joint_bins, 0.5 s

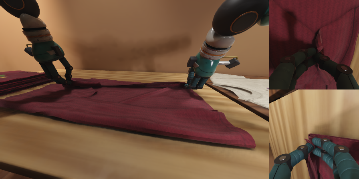R joints 108 58 -88 113 -130 69 88, 588 -107 34, 58 3 -81, -81 -5 -58, 0, tips 0 -9 146, 12 3 146, -12 3 146. L joints 122 106 -110 124 -98 58 50, 459 389 49, 28 2 -96, 96 7 28, 0, tips 0 7 146, 12 -4 148, -12 -2 147. Torso joints 391. Base. Head 15 22. Camera 186 24 153, 90 24 -37, 26 -97 0

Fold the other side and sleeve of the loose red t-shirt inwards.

128 129 128 131 127 129 130 1 128 128 128 128 128 128 128 128 128 127 132 128 134 123 127 132 0 128 128 128 128 128 128 128 128 128 128 128 128 128 128 128
